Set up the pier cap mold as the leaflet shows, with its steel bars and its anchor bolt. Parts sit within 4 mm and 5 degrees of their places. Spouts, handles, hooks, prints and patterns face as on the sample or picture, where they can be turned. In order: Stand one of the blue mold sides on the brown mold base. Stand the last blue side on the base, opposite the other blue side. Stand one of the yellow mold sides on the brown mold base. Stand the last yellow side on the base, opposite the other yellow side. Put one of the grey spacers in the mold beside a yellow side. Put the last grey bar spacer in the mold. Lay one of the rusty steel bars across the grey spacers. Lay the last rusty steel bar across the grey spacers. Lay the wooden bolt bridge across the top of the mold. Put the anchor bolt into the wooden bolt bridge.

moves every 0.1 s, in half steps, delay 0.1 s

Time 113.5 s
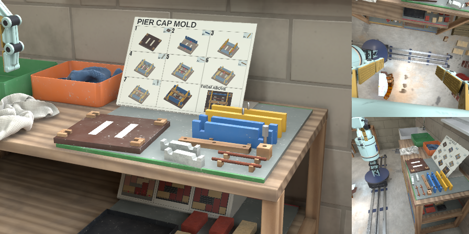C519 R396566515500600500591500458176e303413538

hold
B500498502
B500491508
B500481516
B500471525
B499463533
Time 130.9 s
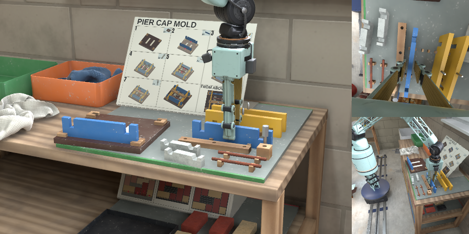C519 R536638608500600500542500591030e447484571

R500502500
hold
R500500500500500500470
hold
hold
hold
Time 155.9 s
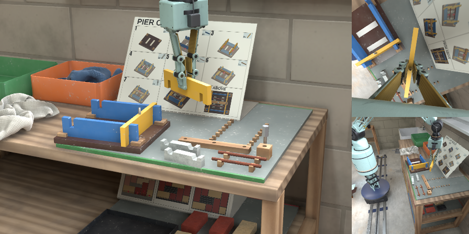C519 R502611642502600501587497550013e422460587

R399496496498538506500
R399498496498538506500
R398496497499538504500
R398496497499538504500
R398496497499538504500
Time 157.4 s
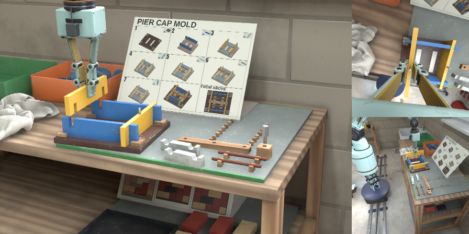C519 R430616640501600500594499465013e384433591

hold
R502500501
hold
hold
hold
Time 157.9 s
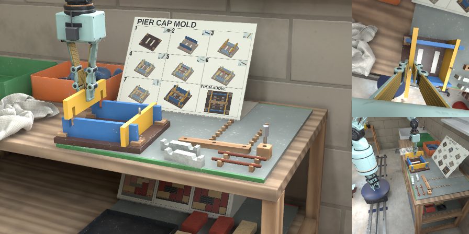C519 R430618640500600500594500465013e386435592

hold
hold
R500506500
R500516500
R500526500
R500528500
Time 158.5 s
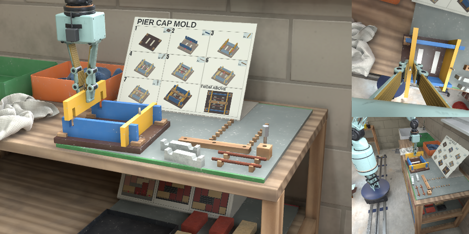C519 R430619640500600500594500465013e386435593

R500526500
R500522500
R500516500
R501514498
R499512497
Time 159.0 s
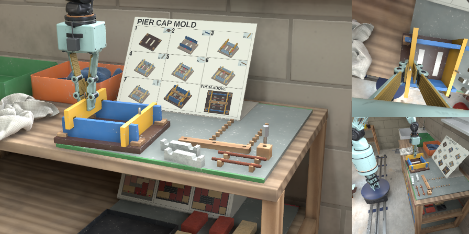C519 R430626640500600500594500465013e389439596

R500514500
R500518500
R500520500
R500520500
R500516500
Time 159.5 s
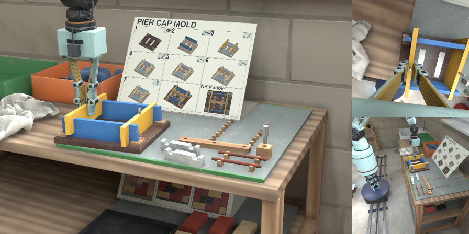C519 R430630640500600500594500465013e391442598

R500514500
R500508500
R500504500
hold
hold
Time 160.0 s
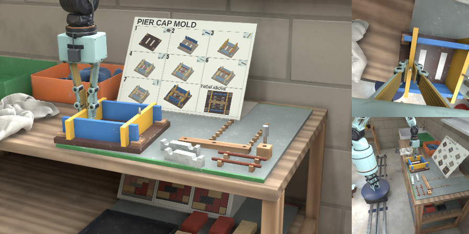C519 R430633640500600500594500465013e393444600

R500500500500500500512
hold
hold
hold
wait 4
R500488500
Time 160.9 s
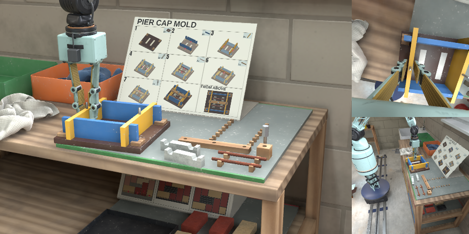C519 R430633640500600500594500465026e393444600

R500472500
R500444500
R500426500
R503418497
R511428493500500500515
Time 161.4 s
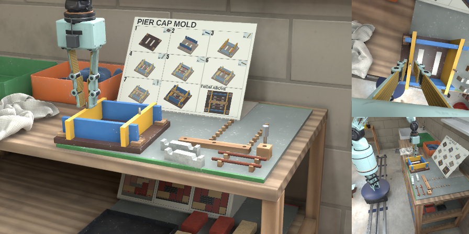C519 R430621639500600500594500465026e388437595

R534448479500492500500
R554466467499484502500
R563486459497474501500
R563498461498466499500
R560504462499462497500
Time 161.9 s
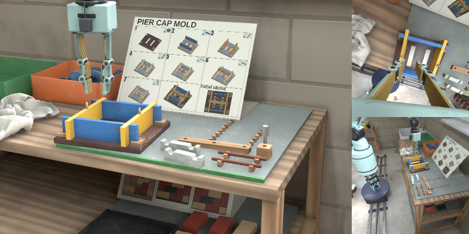C519 R441611632499600500598501479041e388431585

R562506463498462499500
R560510462498462499500
R560510462499462497500
R558512462501462498500
R558512462501462498500
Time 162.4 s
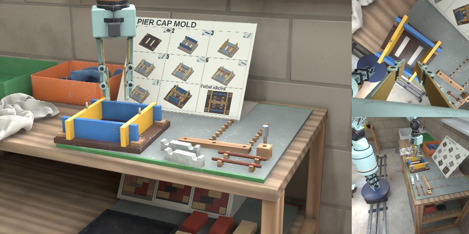C519 R456613622499600500599501514041e398435579

R561514460499462497500
R558514462499462497500
R558514462499462497500
R560514462499462496500
R558516464499464497500
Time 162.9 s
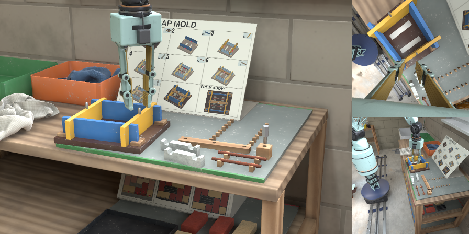C519 R472616612499600500588501547041e408439574

R558516464499464497500
R558518464501462498500
R558520464501462496500
R558524464499462497500
R557524465499464497500
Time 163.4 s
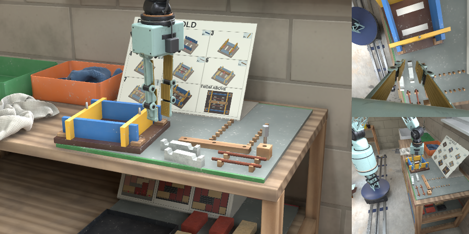C519 R487621602499600501567500575041e418446569

R553532466499468497500
R548536467501474496500
R534538477501484496500
R521532488499494497500
R506520495
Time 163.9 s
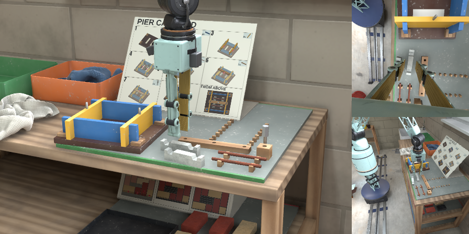C519 R499630595499600501548500588041e429454565

R500510500
hold
R499498502501500498500
hold
hold
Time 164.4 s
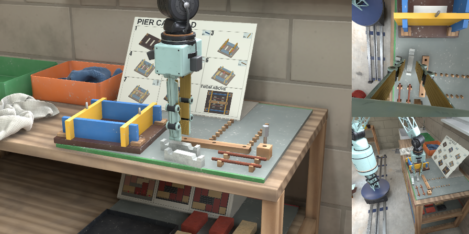C519 R499631595500600500547500588041e430456565

R500508500
R500518500
R500526500
R500528500
R500522500
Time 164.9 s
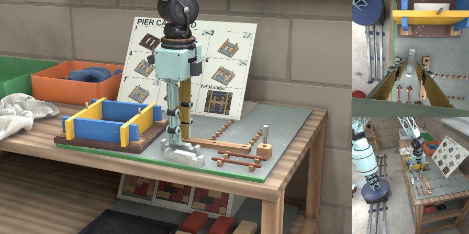C519 R499635595500600500547500588041e431458566

R500516500
hold
hold
hold
R500500500500500500469
hold
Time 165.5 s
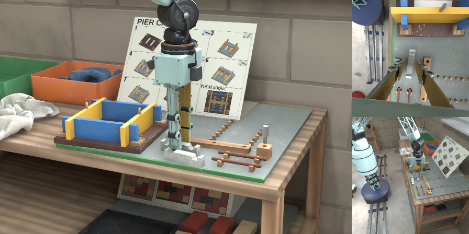C519 R499638595500600500548500588041e433460566

hold
hold
hold
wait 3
R500490500
R500476500
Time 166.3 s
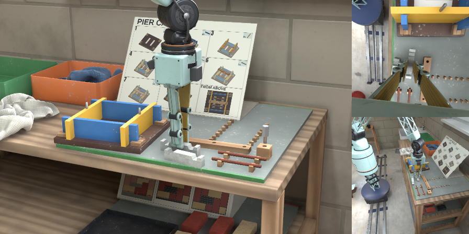C519 R499638595500600500547500588020e433460566

R495450503
R491430508500502500500
R485426514500514500500
R478436518499526502500
R474450523499534502500
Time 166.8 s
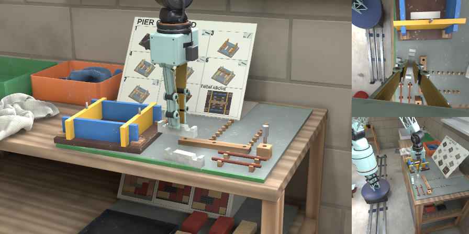C519 R497623597501600501553499585020e426451565

R471458525499536502500
R469464526499538502500
R466470527499538502500
R463472530499538502500
R463476532501538503500
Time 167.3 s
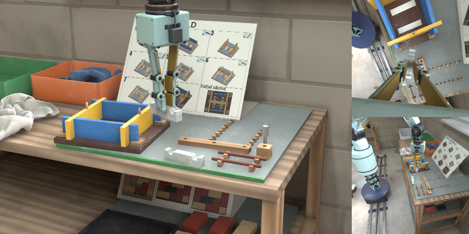C519 R489613603501600500579500562020e417443567

R463480532501538503500
R461480532501538503500
R460484534500538500500
R460486534500538500500
R460488536501538503500
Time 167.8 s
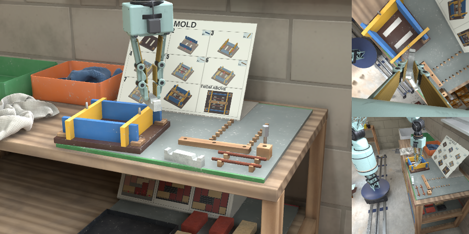C519 R478609612501600500595499531020e409438571

R458490535501538503500
R458498535501538503500
R458502535499538502500
R460508534500538500500
R463516532502538501500
